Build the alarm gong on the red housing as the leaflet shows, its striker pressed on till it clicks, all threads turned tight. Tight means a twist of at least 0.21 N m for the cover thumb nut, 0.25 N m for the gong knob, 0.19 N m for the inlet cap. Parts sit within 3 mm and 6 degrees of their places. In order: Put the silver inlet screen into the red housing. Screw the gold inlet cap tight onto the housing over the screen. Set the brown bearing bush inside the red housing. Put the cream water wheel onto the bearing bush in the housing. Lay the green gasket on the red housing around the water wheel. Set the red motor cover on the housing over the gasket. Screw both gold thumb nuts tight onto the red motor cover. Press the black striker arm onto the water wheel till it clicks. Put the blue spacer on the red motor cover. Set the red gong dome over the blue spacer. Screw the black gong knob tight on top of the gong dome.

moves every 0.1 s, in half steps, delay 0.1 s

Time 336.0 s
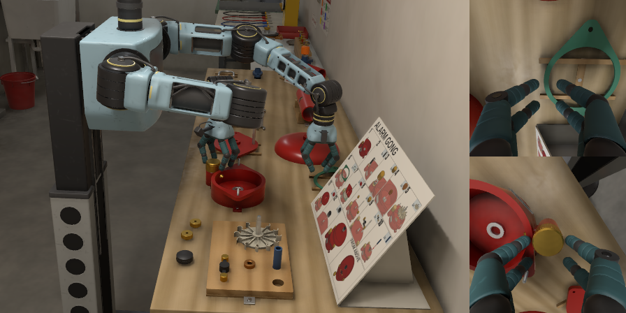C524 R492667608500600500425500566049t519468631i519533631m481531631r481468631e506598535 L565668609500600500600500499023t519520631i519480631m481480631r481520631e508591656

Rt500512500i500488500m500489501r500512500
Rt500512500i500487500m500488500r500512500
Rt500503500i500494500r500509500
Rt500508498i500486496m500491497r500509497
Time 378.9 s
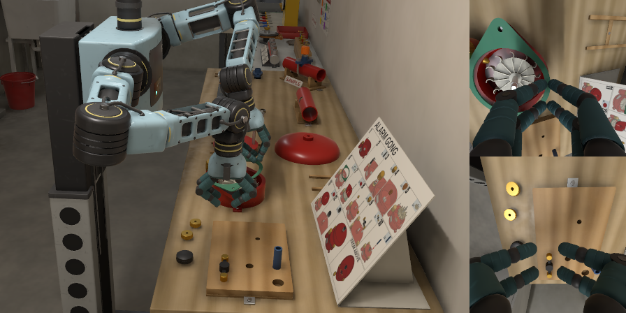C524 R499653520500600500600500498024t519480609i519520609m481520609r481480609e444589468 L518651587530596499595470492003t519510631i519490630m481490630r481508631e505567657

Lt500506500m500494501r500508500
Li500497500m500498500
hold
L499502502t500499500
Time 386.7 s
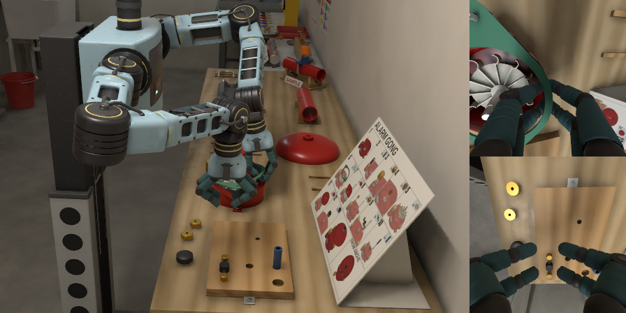C524 R499653520500600500600500498024t519480609i519520609m481520609r481480609e444589468 L524666588522598500598478498000t519504630i519495630m481495630r481505630e507576656

L500502500501500516500
L500502500499500517500
L499502502499500517500
L499500502499500517500
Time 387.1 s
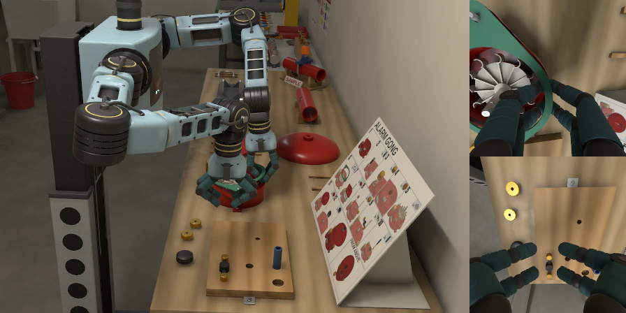C524 R499653520500600500600500498024t519480609i519520609m481520609r481480609e444589468 L524666587513599500599487498000t519505630i519495631m481495630r481505630e507579656

L499502502499500517500
L499502502499500517500
L501502502500500513500
hold
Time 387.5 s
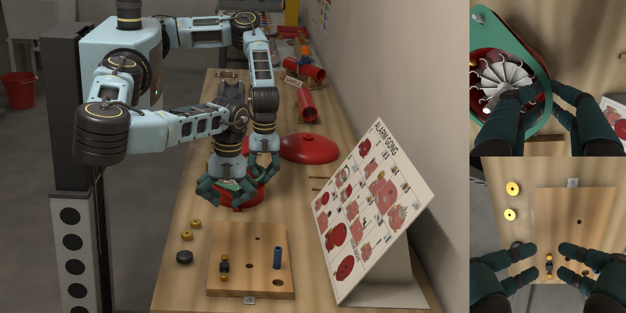C524 R499653520500600500600500498024t519480609i519520609m481520609r481480609e444589468 L524667588503600500600497498000t519505630i519495631m481495630r481505630e508581657

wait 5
Lt500486492i500523486m500523486r500477486
Lt500494496i500513492m500512492r500488492
Lt500507500i500496499m500496499r500505499
Lt500514501i500486501m500486501r500514501
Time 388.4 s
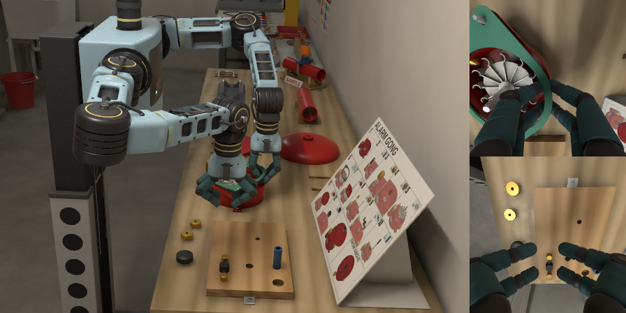C524 R499653520500600500600500498024t519480609i519520609m481520609r481480609e444589468 L524667587500600500600500498000t519505630i519495631m481495631r481505630e508582657

Lt500513501i500486501m500486501r500514501
Lm500490501r500510501
Li500496500
Lm500499500
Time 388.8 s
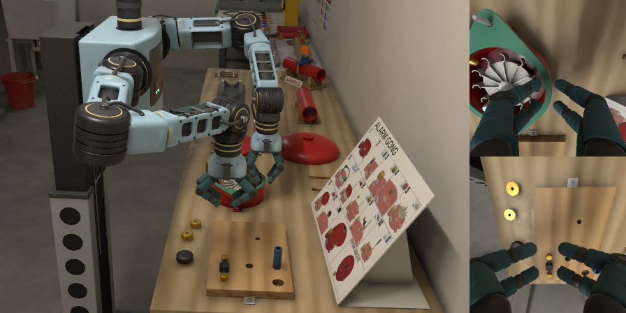C524 R499653520500600500600500498024t519480609i519520609m481520609r481480609e444589468 L524667587500600500600500498020t519519631i519482631m481482631r481518631e508582657

Lt500499500
hold
Li500501500m500501500r500499500
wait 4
L497488503
L497474503
L499454502
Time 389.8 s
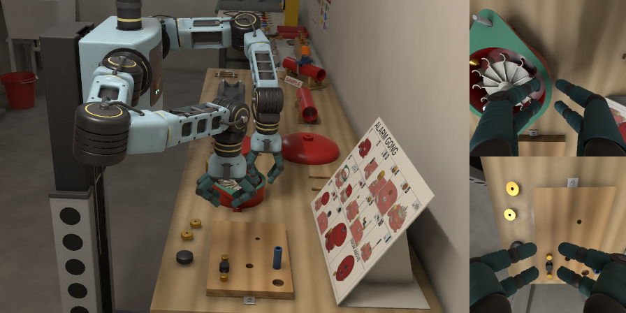C524 R499653520500600500600500498024t519480609i519520609m481520609r481480609e444589468 L524667588500600500600500498020t519518631i519482631m481482631r481518631e508582657

L498438501
L498434501
L496438501
L497458503
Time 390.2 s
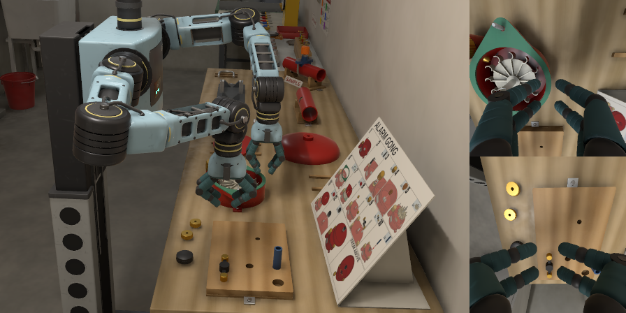C524 R499653520500600500600500498024t519480609i519520609m481520609r481480609e444589468 L524658587500600500600500498020t519518631i519482631m481482631r481518631e507578658

hold
L499492502
hold
hold
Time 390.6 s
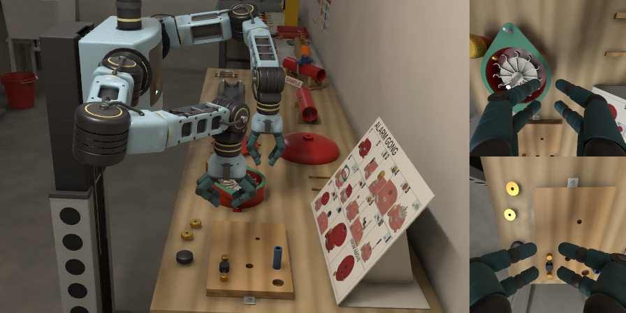C524 R499653520500600500600500498024t519480609i519520609m481520609r481480609e444589468 L524653588500600500600500498020t519518631i519482631m481482631r481518631e507576659

hold
Lt500502501i500497501m500498501r500502501
Lt500514504i500486504m500486504r500514504
Lt500530504i500469504m500469504r500531504
Lt500539500i500459500m500459500r500541500
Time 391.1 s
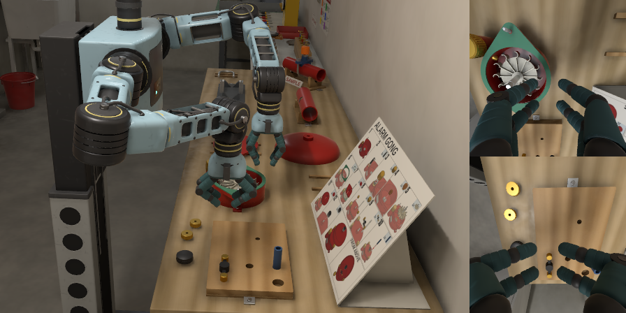C524 R499653520500600500600500498024t519480609i519520609m481520609r481480609e444589468 L524653588500600500600500498036t519527634i519475634m481475634r481525633e507576659

Lt500533496i500464496m500464496r500535496
Lt500520496r500522496
hold
Li500496499
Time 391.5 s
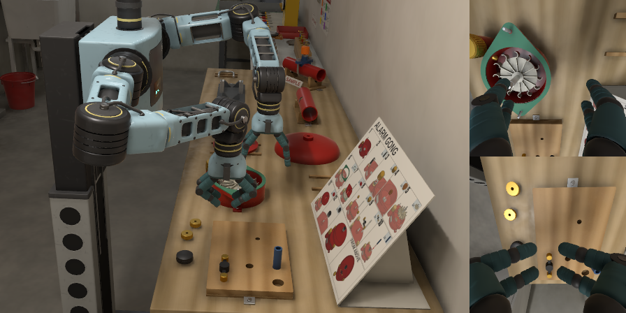C524 R499653520500600500600500498024t519480609i519520609m481520609r481480609e444589468 L524653588500600500600500498112t519565631i519436632m481436632r481563632e507576659

hold
Rt500498503i500502503m500502503r500498503
Rt500489513i500511513m500512513r500488513
Rt500474520i500528521m500528521r500472521
Rt500465519i500538519m500539519r500461519
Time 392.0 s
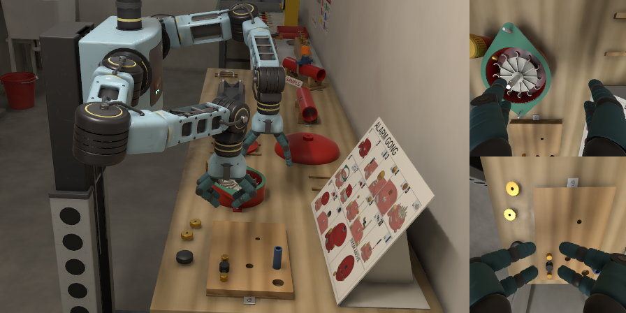C524 R499653520500600500600500498031t519476614i519523613m481523613r481477613e444589468 L524653588500600500600500498112t519566631i519434631m481434631r481566631e507576659

Rt500467509i500534510m500534510r500466510
Ri500522502m500522502r500478502
Rt500491499
hold
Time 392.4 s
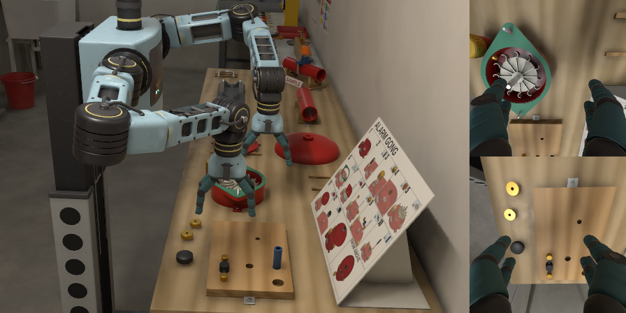C524 R499653520500600500600500498109t519437631i519562631m481562631r481438631e444589468 L524653588500600500600500498112t519566631i519434631m481434631r481566631e507576659

hold
Rt500512500i500487500m500487500r500513500 L492490530500492500500t500488500i500512500m500512500r500488500
Ri500487500m500487500 L485482561500482500500
Rt500511500i500488500m500488500r500512500 L475472604500470500500t500489500i500511500m500512500r500490500
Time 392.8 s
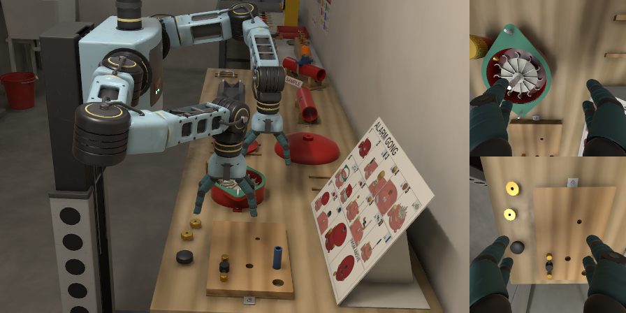C524 R499653520500600500600500498103t519441632i519560631m481560631r481440631e444589468 L523653589500600500600500500104t519560632i519439632m481440632r481560632e507575660

Rt500511500i500489500m500489500r500511500 L468464635500462500500t500490499i500510499m500511499r500490499
Rt500512500i500488500m500488500r500512500 L463462655500456500500t500489499i500510500m500511499r500490500
Rt500511500i500488500m500488500r500512500 L462462664500454500500t500489494i500510496m500512493r500490497e423474647
Rt500511500i500489500m500489500r500511500 L460470667501452502500t500486486i500511489m500514487r500489490
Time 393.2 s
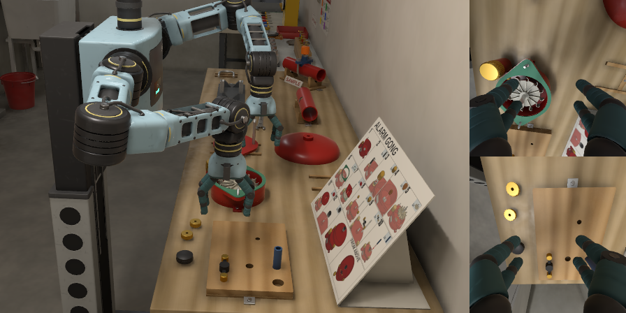C524 R499653520500600500600500498074t519456631i519546631m481546631r481455631e444589468 L519647610501600499598500521077t519546631i519452631m481453631r481548631e501571678

Rt500512500i500489500m500489500r500512500 L460480667502450501500t500484483i500515484m500516483r500486485
Rt500512500i500488500m500488500r500512500 L459488667502450501500t500487486i500515484m500513486r500485484
Rt500501500i500496500m500496500r500503500 L459496669502450501500t500491491i500512488m500509490r500488487
Rt500505499i500491499m500491499r500509499 L459498669502450501500t500493495i500509491m500508493r500491490
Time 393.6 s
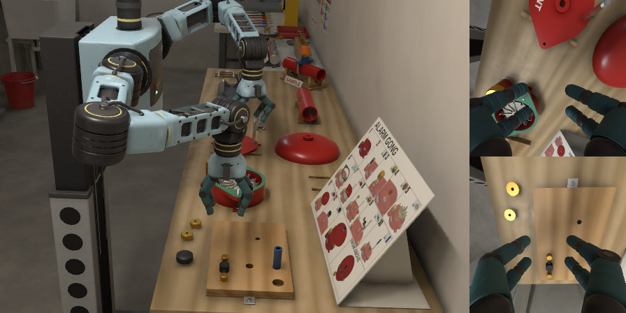C524 R499653520500600500600500498048t519469631i519533631m481533631r481468631e443589468 L514644636501600499589500546042t519528613i519469616m481471614r481531617e485570702

Rt500504500i500495500m500495500r500505500 L459504669502450501500t500498498i500507495m500506496r500493494
Rt500506499i500492499m500492499r500508499 L460522658501452502500t500498499i500502498m500502498r500498498
Rt500512497i500482495m500482495r500517495 L465544640502458501500t500499499i500503499m500502499r500497499
Rt500501500i500499500m500499500r500500501 L474564600503470503500t500496498i500502498m500504498r500497498
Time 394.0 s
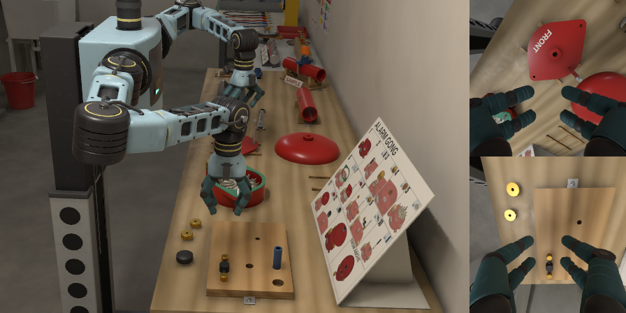C524 R498653520500600500600500498036t519474631i519526631m481526631r481474631e443589468 L508645663501600498573500568031t519523609i519476610m481477609r481524610e460582719

Rt500497501i500504501m500504501r500496501 L484570557t500499500i500502500m500501500r500498500
L493554525i500501500r500499500
hold
hold
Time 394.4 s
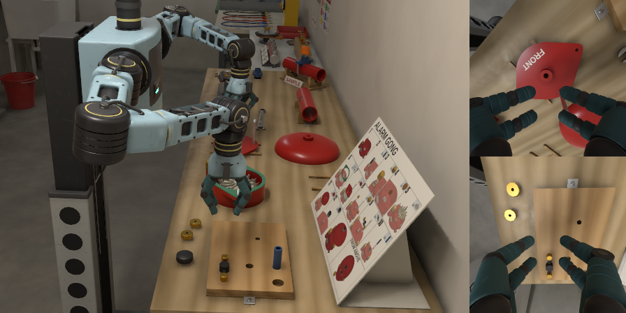C524 R499653520500600500600500498036t519473631i519526631m481526631r481474631e444589468 L506655672499600499566501575027t519522609i519478609m481478609r481522609e449589722

hold
hold
hold
hold
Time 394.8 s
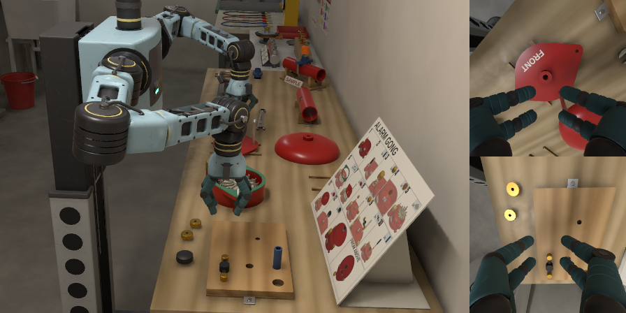C524 R499653520500600500600500498037t519473631i519527631m481527631r481473631e444589468 L506656673500600500566500575028t519522609i519478609m481478609r481522609e449589722

hold
R497500497 L499500498
R497500497
hold
L498500499
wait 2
L495520497
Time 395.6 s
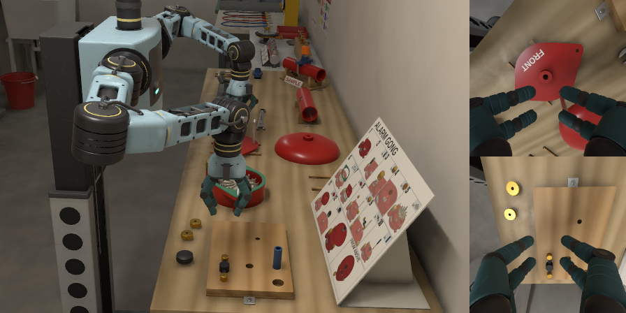C524 R498653520500600500600500498037t519473631i519527631m481527631r481473631e443589468 L506656672500600500566500575028t519522609i519478609m481478609r481522609e449589722

L493544496499498498500
L493572496
L494586495
Re502500499 L497594497e532510495
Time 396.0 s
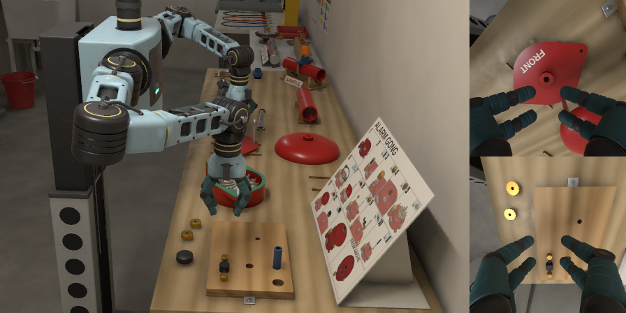C524 R498653520500600500600500498037t519473631i519527631m481527631r481473631e443589468 L505662672500600500566500575028t519522609i519478609m481478609r481522609e450589722

L498592499500500500500
L496578499
L496558501
L496534501
